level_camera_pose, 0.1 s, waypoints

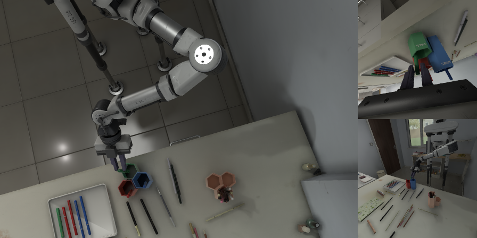R -213 1157 58, 12 70 -70, 99 -12 4, 17. Camera 1258, -1 98 19, 100 1 0
R447789265512570430599488504017

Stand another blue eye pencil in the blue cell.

hold
